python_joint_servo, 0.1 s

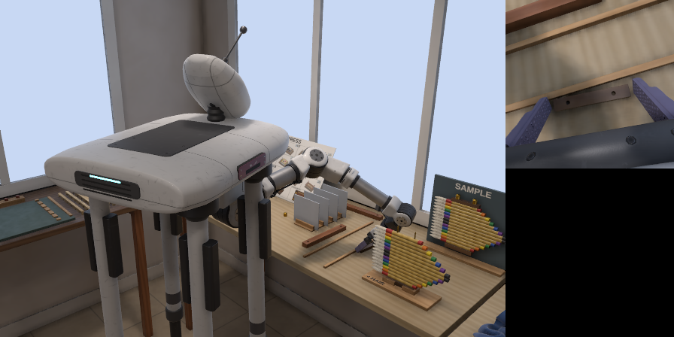R joints 19 106 124 77 83 96 -154, 679 -340 799, 27 56 -78, 91 -42 0, 110. Torso joints 573. Base. Camera -920 -713 1665, 83 45 -33, 48 -88 -1
arm.servo_j([0.340, 1.842, 2.172, 1.352, 1.441, 1.677, -2.692])
arm.gripper.move(0.110)
torso.move(0.573)
base.move(0.000, 0.000, 0.000)

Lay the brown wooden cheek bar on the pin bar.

arm.servo_j([0.341, 1.840, 2.173, 1.352, 1.442, 1.675, -2.695])
